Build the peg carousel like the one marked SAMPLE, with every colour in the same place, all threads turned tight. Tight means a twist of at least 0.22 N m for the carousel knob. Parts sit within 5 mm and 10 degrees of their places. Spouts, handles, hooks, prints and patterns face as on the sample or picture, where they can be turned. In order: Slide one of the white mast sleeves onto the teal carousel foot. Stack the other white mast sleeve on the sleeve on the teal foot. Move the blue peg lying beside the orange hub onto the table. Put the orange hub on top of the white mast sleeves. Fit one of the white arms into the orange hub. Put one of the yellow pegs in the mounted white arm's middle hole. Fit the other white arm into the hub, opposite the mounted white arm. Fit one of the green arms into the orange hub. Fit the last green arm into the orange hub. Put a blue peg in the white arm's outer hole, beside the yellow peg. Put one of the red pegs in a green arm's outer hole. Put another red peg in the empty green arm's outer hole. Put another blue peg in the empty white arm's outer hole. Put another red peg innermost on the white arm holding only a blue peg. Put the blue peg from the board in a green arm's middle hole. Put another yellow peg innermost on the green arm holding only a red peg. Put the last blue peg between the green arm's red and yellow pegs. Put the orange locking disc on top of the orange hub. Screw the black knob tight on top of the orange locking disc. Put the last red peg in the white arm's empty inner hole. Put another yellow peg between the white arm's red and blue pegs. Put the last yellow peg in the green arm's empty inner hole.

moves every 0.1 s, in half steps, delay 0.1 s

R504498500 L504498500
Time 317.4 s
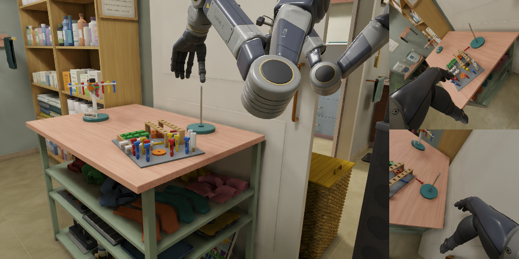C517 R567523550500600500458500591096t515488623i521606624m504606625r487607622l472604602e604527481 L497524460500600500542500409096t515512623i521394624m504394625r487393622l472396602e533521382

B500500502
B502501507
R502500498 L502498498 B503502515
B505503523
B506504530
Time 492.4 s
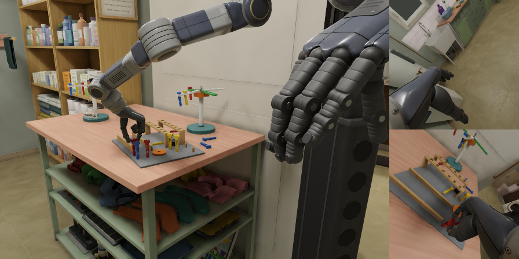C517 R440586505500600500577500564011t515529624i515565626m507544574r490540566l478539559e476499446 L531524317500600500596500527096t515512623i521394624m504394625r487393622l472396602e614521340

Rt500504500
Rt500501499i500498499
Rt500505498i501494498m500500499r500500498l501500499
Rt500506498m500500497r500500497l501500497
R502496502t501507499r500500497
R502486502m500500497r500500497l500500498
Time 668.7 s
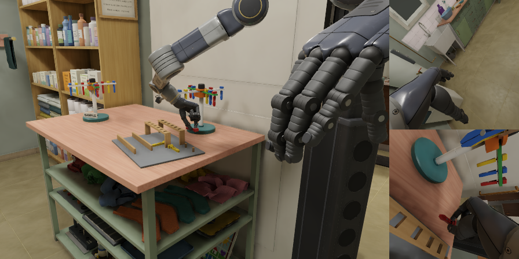C517 R498592550525586456587500550002t515533624i516558626m506543569r490541561l479540555e478517489 L531523317500600500596500527096t515512623i521394624m504394625r487393622l472396602e614521340

R514536510500512500500
R508516506500506502500
hold
hold
hold
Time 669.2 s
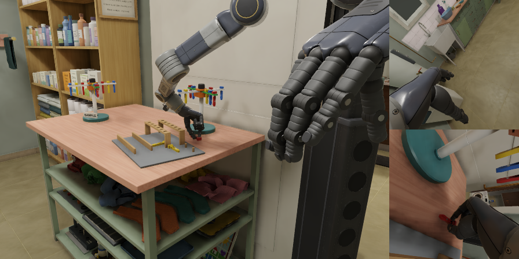C517 R501598551521587455591500542002t515533624i516558626m506543569r490541561l479540555e480519494 L531524317500600500596500527096t515512623i521394624m504394625r487393622l472396602e614521340

R500506500
R500512500
R502516502
R502514502
R502508500
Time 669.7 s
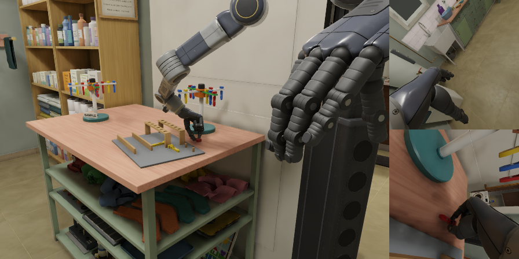C517 R500601551521587455591500542002t515533624i516558626m506543569r490541561l479540555e481520495 L531524317500600500596500527096t515512623i521394624m504394625r487393622l472396602e614521340

R500502500
hold
hold
Rt500503499i501496499m500500499
Rt500501500i500499500
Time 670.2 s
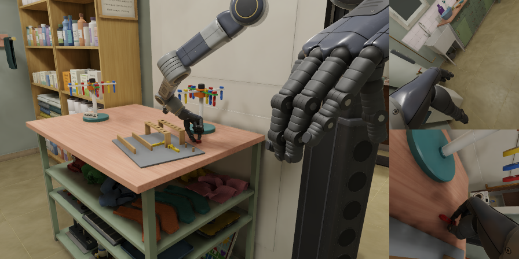C517 R500602551521587455591500542003t515533624i516558626m506543569r490541561l479540555e481520495 L531524317500600500596500527096t515512623i521394624m504394625r487393622l472396602e614521340

Rt500499500i500501500m500500501
Rt500498500i500502500m500500501
Rt500497500i500503500
Rt500496500i499504500
Rt500492500i499510499m500500502r500500502l500500502
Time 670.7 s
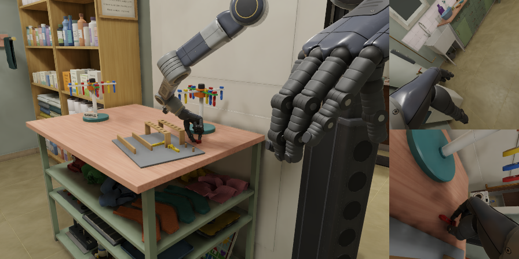C517 R500602551521587455591500542008t515530625i516561626m507543569r490541561l479540555e481520495 L531524317500600500596500527096t515512623i521394624m504394625r487393622l472396602e614521340

Rt500494500l500499503
Rt500497500m500500502
Rm500500502r500500502l500499502
R502498502m500500502
R498486506m500500502r499500502l500500501
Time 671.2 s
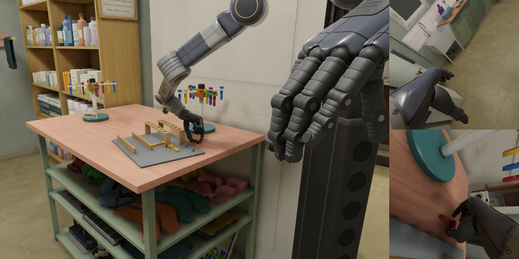C517 R500602552521587455591500542018t515524625i515570625m507543573r491541564l478539559e481520495 L531524317500600500596500527096t515512623i521394624m504394625r487393622l472396602e614521340

R496474512502500502500
R498476508512498508500r500499501
R502482498522496511500i500499500r500499501e484496438
R506488490529494515500
R510492486531494519500
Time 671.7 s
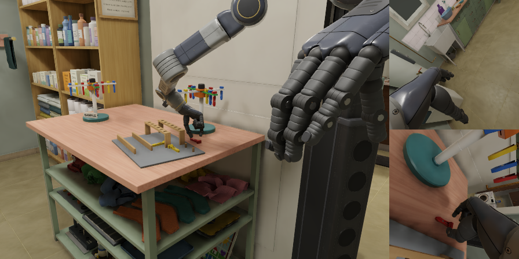C517 R500597553515594468589501545017t515524625i515570625m507543574r490540566l478539559e478519484 L531524317500600500596500527096t515512623i521394624m504394625r487393622l472396602e614521340

R512494486531494519500
R510496488531494519500
R510498488533494519500e521510421
R510498488533494517500
R510498488531494517500
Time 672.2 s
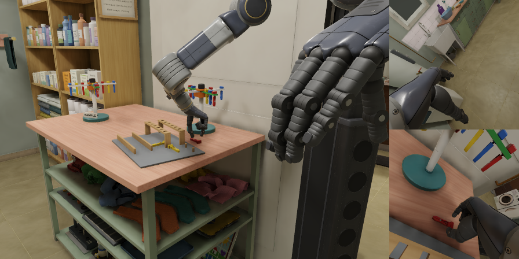C517 R501596550498600499586502551017t515524625i515569625m507543574r490540566l478539559e483522461 L531524317500600500596500527096t515512623i521394624m504394625r487393622l472396602e614521340

R510498488531494519500
R510498488531494519500
R510500488531494519500
R508500488529494517500
R508500490527496515500
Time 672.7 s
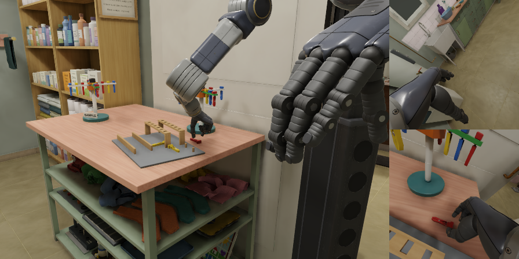C517 R503595547480594527583501556017t515524625i515569625m507543574r490540566l478539559e496525443 L531524317500600500596500527096t515512623i521394624m504394625r487393622l472396602e614521340

R506500494520496511500
R504500496512498508500
hold
R502502502500500502500
R502502502
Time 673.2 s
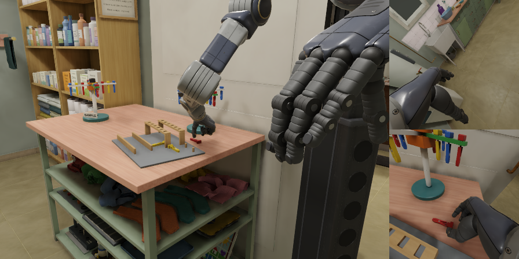C517 R503595547474589537582500558017t515524625i515569625m507543574r490540566l478539559e501526438 L531524317500600500596500527096t515512623i521394624m504394625r487393622l472396602e614521340

R502500502500500500500
hold
R502502500
R504514500500498500500
R504526502500496500500
R502530502
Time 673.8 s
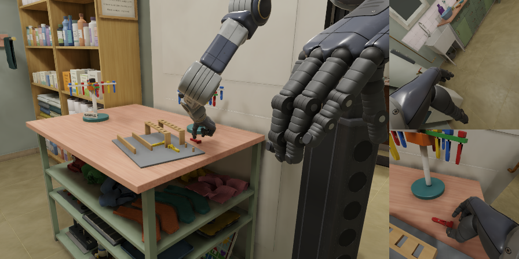C517 R503597546474589537581500558017t515524625i515569625m507543574r490540566l478539559e502526438 L531524317500600500596500527096t515512623i521394624m504394625r487393622l472396602e614521340

R502528502
R502518502
hold
hold
hold
Rt500506500i500492500
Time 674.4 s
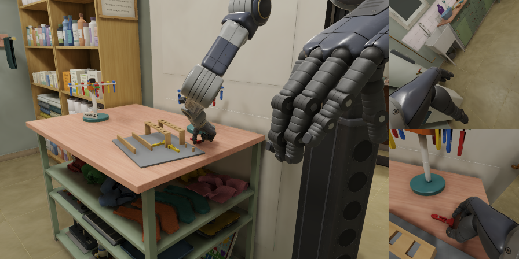C517 R504602546473589537581500559017t515524625i515569625m507543574r490540566l478539559e503528440 L531524317500600500596500527096t515512623i521394624m504394625r487393622l472396602e614521340

Ri500491500
Rt500505500i500495500
hold
Rt500504499i500496499m500500499r500500499
Ri501495499m500500497r500501498l501500498
Rt500505499i501494499r500500497
Rm500500497r500500497l501500497
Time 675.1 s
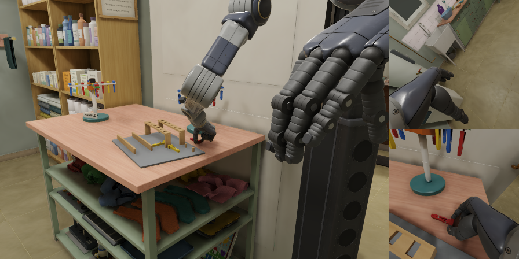C517 R503602546473589537581500559009t515529625i515562626m507543572r490540564l479539558e503528439 L531524317500600500596500527096t515512623i521394624m504394625r487393622l472396602e614521340

Rm500500497
Rr500501498l500501498
hold
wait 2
R500502504
hold
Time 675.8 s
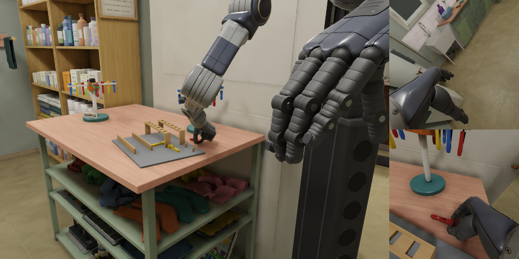C517 R503602546473589537581500559009t515529625i516562626m507544569r490541561l479540555e503528440 L531524317500600500596500527096t515512623i521394624m504394625r487393622l472396602e614521340

hold
hold
R502486502
R500470504498498498500
R496452512494490490500
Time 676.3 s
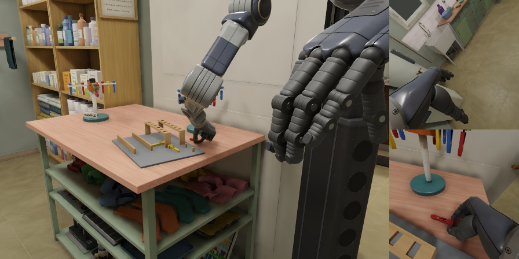C517 R503601547473589537581500559009t515529625i516562626m507544569r490541561l479540555e503528439 L531524317500600500596500527096t515512623i521394624m504394625r487393622l472396602e614521340

R495438522489482484500
R495430528487478480500
R493426532485476478500
R493426532485476476500e477506535
R493428532485476476500
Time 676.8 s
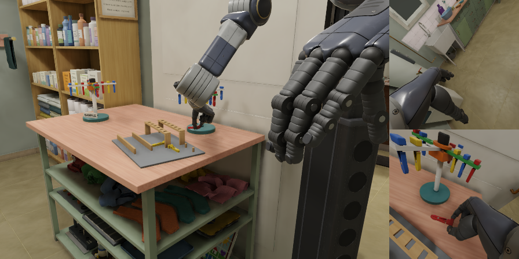C517 R502582553484596522568495573009t515529625i516562626m507544569r490541561l479540555e498528445 L531524317500600500596500527096t515512623i521394624m504394625r487393622l472396602e614521340

R493428530485476476500
R491428530485474476500
R491428530485474476500
R491430530485476476500
R491432530485476476500
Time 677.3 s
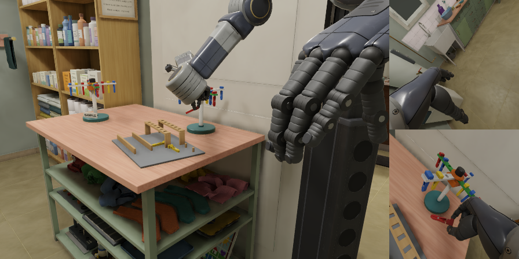C517 R500562560503600506548493588009t515529625i516562626m507544569r490541561l479540555e489527458 L531524317500600500596500527096t515512623i521394624m504394625r487393622l472396602e614521340

R491434530487476476500e456470549
R493436530489476476500e459468543
R493442528491474476500
R493448528493474474500t501505499
R491454528493476472500
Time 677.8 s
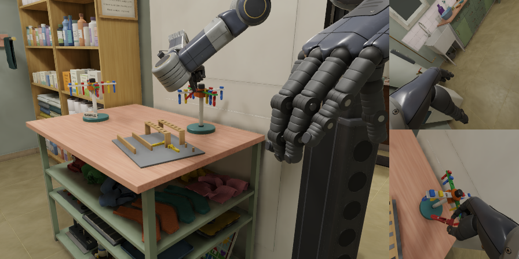C517 R498545568525597498525495597009t515529625i516562626m507544569r490541561l479540555e479520470 L531524317500600500596500527096t515512623i521394624m504394625r487393622l472396602e614521340

R489460528497476472500
R489466526499476474500
R491474526501476474500
R493478526501476474500
R493482524503474474500
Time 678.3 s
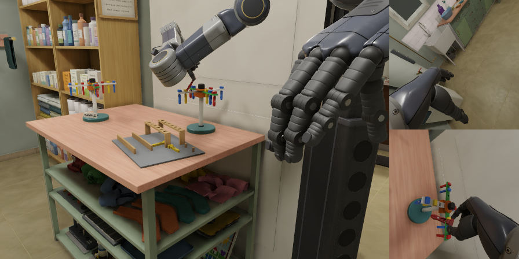C517 R496535575550587505501494600009t515529625i516562626m507544569r490541561l479540555e478519476 L531524317500600500596500527096t515512623i521394624m504394625r487393622l472396602e614521340

R493484522505476474500
R493486522505476474500
R493486524503476474500e508510502
R495486524503476472500e508510502
R495484524505476472500e510512502
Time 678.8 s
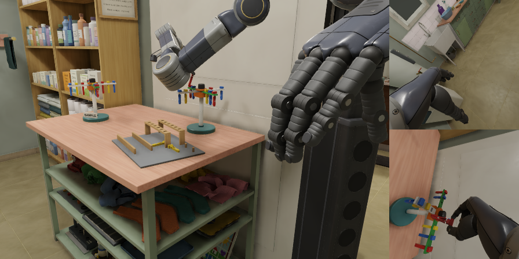C517 R495530582566573519478494597009t515529625i516562626m507544569r490541561l479540555e480522477 L531524317500600500596500527096t515512623i521394624m504394625r487393622l472396602e614521340

R495486524505474474500
R495492522503476476500
R497516520503480478500
R497542516503484482500
R498546510502490490500
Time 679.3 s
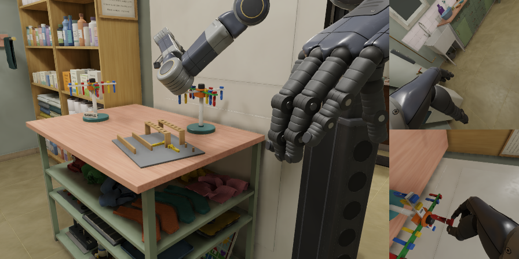C517 R493530589576552538455500589009t515529625i516562626m507544569r490541561l479540555e486529477 L531524317500600500596500527096t515512623i521394624m504394625r487393622l472396602e614521340

R500536504
R502520500
hold
hold
hold
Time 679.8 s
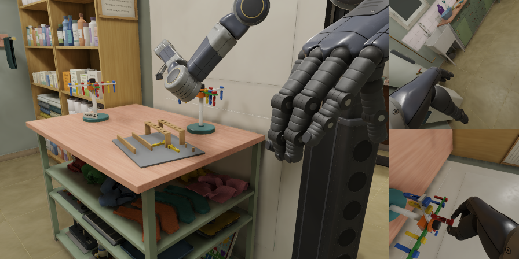C517 R493536590576550541453501588009t515529625i516562626m507544569r490541561l479540555e489531477 L531524317500600500596500527096t515512623i521394624m504394625r487393622l472396602e614521340

hold
hold
hold
R504498500
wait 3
R500504500502500500500
R500508500
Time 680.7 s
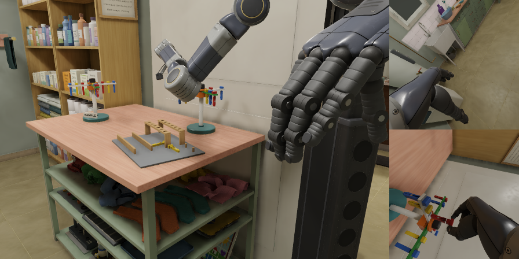C517 R493536590576550541453501588009t515529625i516562626m507544569r490541561l479540555e489531477 L531524317500600500596500527096t515512623i521394624m504394625r487393622l472396602e614521340

R500512500502500500500
R502514500
R502524500
R502536502
R502548502e516512495
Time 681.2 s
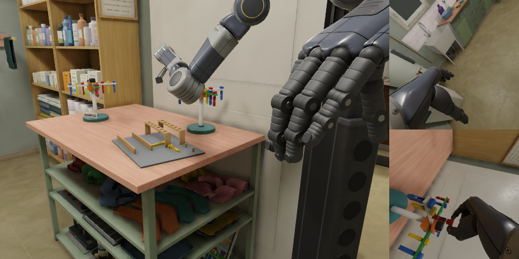C517 R492541590576549542453499588009t515529625i516562626m507544569r490541561l479540555e492534476 L531524317500600500596500527096t515512623i521394624m504394625r487393622l472396602e614521340

R502552500e516512495
R502542500
R502528500
R502514500
hold
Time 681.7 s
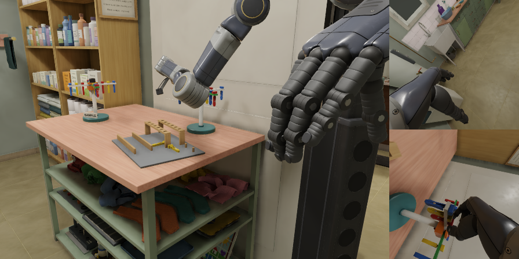C517 R492552590576549541453499588009t515529625i516562626m507544569r490541561l479540555e496537475 L531524317500600500596500527096t515512623i521394624m504394625r487393622l472396602e614521340

hold
Rt501504499i500496499
Rt500501500i500499500
Rt500499500i500501500
Rt500498500i500502500
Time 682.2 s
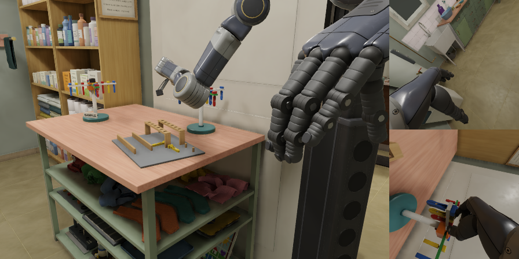C517 R492552589576549541453499588010t515529625i515563626m507544569r490541561l479540555e496537475 L531524317500600500596500527096t515512623i521394624m504394625r487393622l472396602e614521340

Rt500497500i500503500
Rt500496500i500504500
Rt500497500i500505500m500500502r500500502l500500502
Rt500499500
Rm500500502r500500502
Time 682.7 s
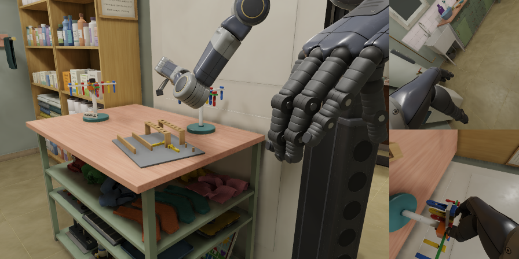C517 R492552589576550541453499588017t515524625i516568626m507543570r490541562l478540556e496537475 L531524317500600500596500527096t515512623i521394624m504394625r487393622l472396602e614521340

Ri500500499m499500502r500500502l500500502
Rm499500502r500500502
R496494498m500500502r500500502
R488488492m500500502
R482476489l501499501
R482464487500500502500
